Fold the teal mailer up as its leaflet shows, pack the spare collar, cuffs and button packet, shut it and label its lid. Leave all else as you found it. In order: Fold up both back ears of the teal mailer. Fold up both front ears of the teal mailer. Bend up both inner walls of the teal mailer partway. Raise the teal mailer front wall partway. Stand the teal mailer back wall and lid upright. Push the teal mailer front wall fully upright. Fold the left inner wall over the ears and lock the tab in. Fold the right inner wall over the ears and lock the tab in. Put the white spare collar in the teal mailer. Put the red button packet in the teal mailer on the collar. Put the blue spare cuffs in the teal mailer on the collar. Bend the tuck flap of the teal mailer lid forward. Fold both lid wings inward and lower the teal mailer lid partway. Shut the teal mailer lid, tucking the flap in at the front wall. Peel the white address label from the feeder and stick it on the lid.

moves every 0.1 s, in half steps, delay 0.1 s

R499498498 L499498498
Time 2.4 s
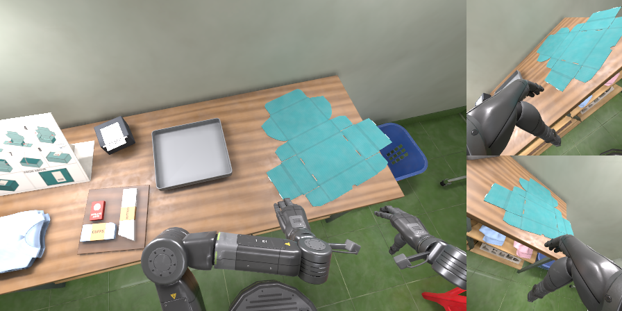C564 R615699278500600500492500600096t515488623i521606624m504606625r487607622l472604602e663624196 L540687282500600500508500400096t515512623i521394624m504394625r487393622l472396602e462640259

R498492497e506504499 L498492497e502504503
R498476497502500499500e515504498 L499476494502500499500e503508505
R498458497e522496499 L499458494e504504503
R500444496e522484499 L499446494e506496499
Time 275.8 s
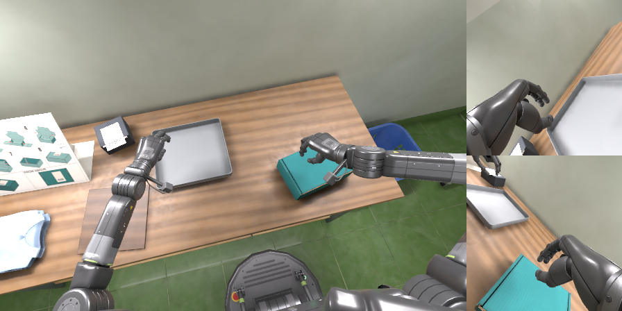C564 R558684338484598513445480581014t515530625i524556626m507562625r490540566l479539559e653622290 L432689352501581558473556422026t515473624i523433625m506433625r490460566l479461560e413664229

R518494499506498503500t500506500i500494500m500495500 L445502496511476496500e537606484
R522492499508498502500t500506500m500495500 L438504496512472498500e544600489
R526492501509498504500t500506500m500494500 L429504496516468496500e554598495
R530492499511498503500t500506500m500494500 L420506497518464495500e564594503
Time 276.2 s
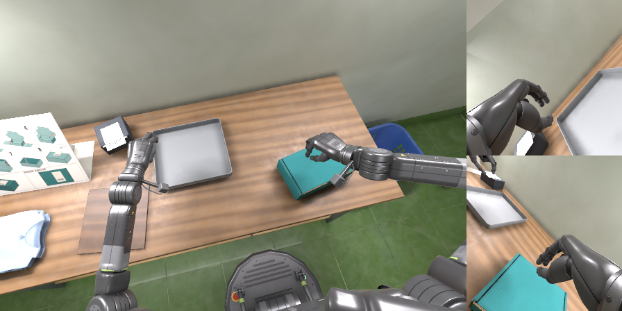C564 R562683339482597518445474579001t515537625i524550626m507556626r490540566l479539559e658625286 L420690352492576564489563423026t515473624i523433625m506433625r490460566l479461560e421684226

R532492500512496505500t500506500m500495500 L412508499518462495500e569586512
R532492500512496505500t500506498i499498499m500498499e534534462 L410506500518460495500e574576525
R533492502512496505500t501509497i498496499m499497498r500500497l500500498e534536462 L412504499520460495500e581566537
R532492500512498505500t500506498i499497499 L415504500520460495500e585554549
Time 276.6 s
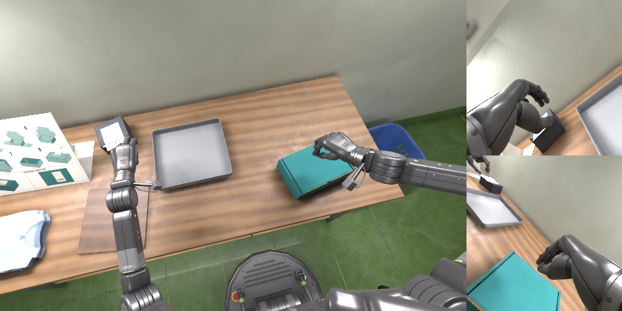C564 R568682339478594526444467576000t515542624i524550626m506552625r490540565l479539559e664631279 L402692351478569569511572431026t515473624i523433625m506433625r490460566l479461560e435699230

R532490500512498505500t500504498i499498499m500498499r500500497l500500497 L413506501520462495500e585540560
R531492501512496505500r500500497 L416506502518462495500e581526569
R522494502t501504499r500501498l500501498 L444502502512474498500e557512555
Rt501504499 L474496503506486499500e529502532
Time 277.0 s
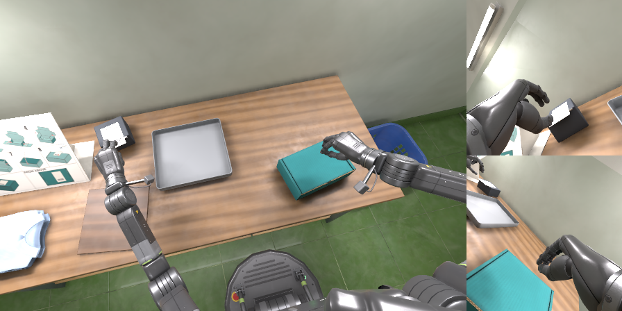C564 R574680340475591532443459572000t515542624i523550625m507551625r490541561l478540556e669635272 L385695351464563569529578444026t515473624i523433625m506433625r490460566l479461560e449705241

L495490503
hold
hold
hold
hold
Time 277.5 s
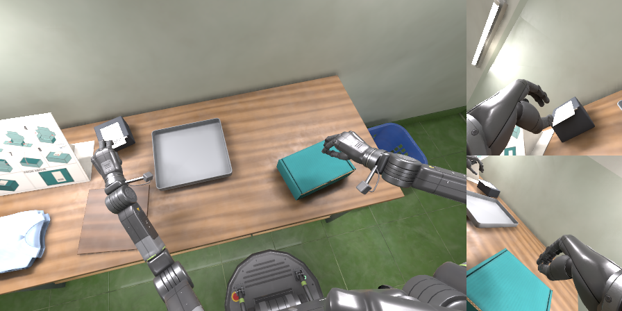C564 R574680340475591532443460572000t515542624i523551625m507551625r490541561l478540555e669635271 L385694351463562569530578445026t515473624i523433625m506433625r490460566l479461560e450705242

L500494500
L500494500
hold
hold
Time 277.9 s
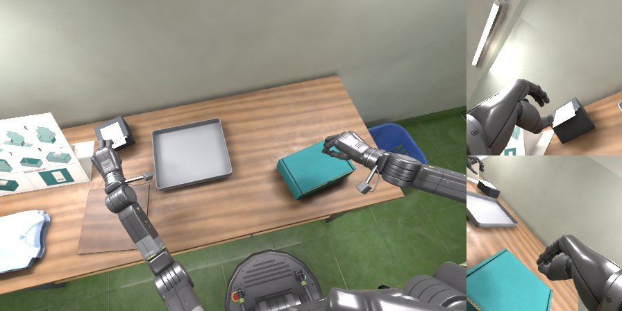C564 R574680340475591532443460572000t515542624i523551625m507551625r490541561l478540555e669635271 L385693352462562569529579446026t515473624i523433625m506433625r490460566l479461560e450705243

L501534502513502507500
L501568506522502511500
L493586513523500512500
L485568522519498510500t500498500i500502500m500502500e435456491
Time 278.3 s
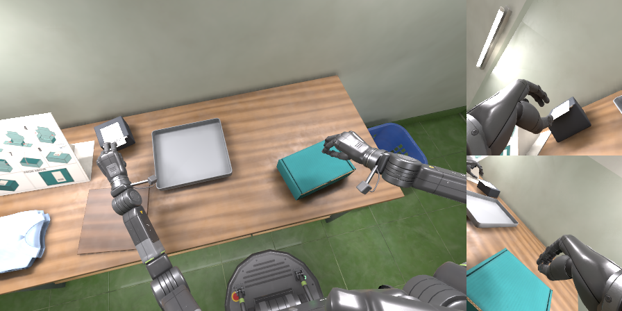C564 R574680340475591532443460572000t515542624i523551625m507551625r490541561l478540555e669635271 L385703354460552575524586454026t515473624i523433625m506433625r490460566l479461560e445704237

R499496498 L477542532t500497500i500501500m500501500r500500499l500499499e440440520
L473516538t500493499i500502500m500503499r500500497l501499498e457438542
L477498541t499500500i500499500m500501500r500500499l501500500e475442553
L483496535t500497500i500502500m500502500l501500500e487448551
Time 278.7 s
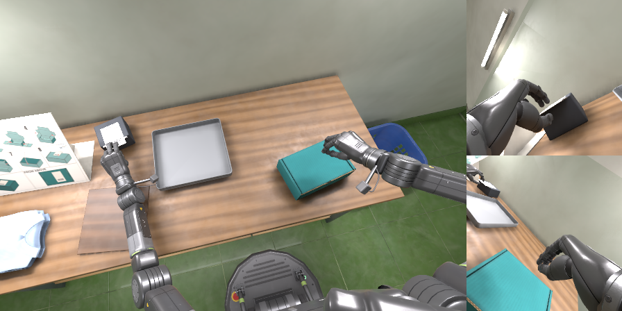C564 R574680340475591532443460572000t515542624i523551625m507551625r490541561l478540555e669635271 L380709361458547577523588458019t515469624i523435625m506435625r490460565l479461559e436693244

L488496520501500502500t500502501i500501501m500500501r500500502l500500501e495466535
Lt500498500i500501500m500501500r500500501
Lt500502500m500499500
Lt500498500i500504500m500503500
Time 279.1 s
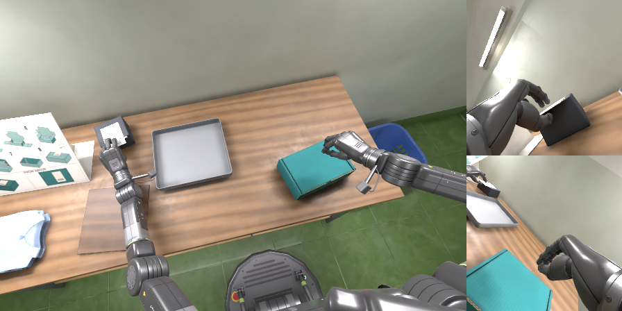C564 R574680340475591532443460572000t515542624i523551625m507551625r490541561l478540555e669635271 L378708364458547578522588459019t515469624i523436625m506436625r490460566l479461560e435688248

Lt500496500i500504500m500505500
Lt500496500i500505500
Lt500496500i500506500m500505500
Lt500496500m500505500
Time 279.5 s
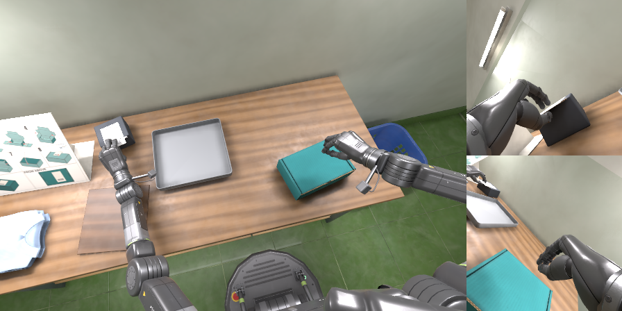C564 R574680340475591532443460572000t515542624i523551625m507551625r490541561l478540555e669635271 L378709364458547578522588459010t515466624i523441625m506441625r490460566l479461560e435688248

Li500505500m500505500
Lt500496500i500506500m500505500
Lt500496500i500506500m500505500
Lt500496500m500504500
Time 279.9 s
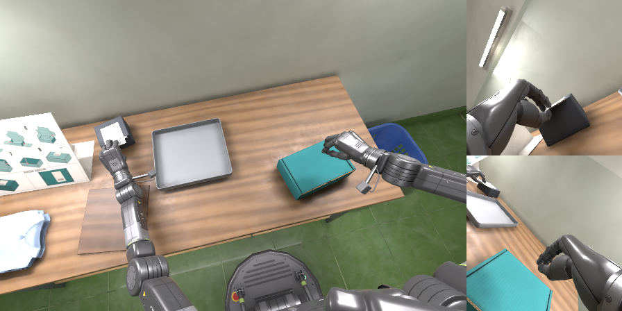C564 R574680340475591532443460572000t515542624i523551625m507551625r490541561l478540555e669635271 L378708364458547578522588459001t515463625i524447626m506446626r490460566l479461560e435688248

Lt500497499i499502499m500501499
Lt501492497i499504498m500502498r500499498l500500498
Lt501488495i498505497m499504497r500500497
Lt501490496i499506497l501500497
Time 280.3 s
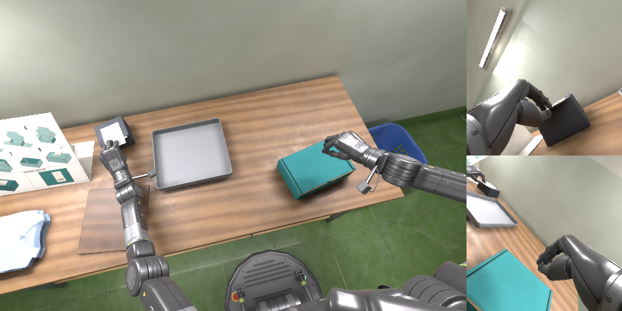C564 R574680340475591532443460572000t515542624i523551625m507551625r490541561l478540555e669635271 L378708364458547578522588459000t515460624i524447626m506447625r490459564l479461558e435688248

Lt501490497i498508497m499506497r500500497
L501490497t501491497r500500497l501499497
L501474497
L499456498r500500497l500500498
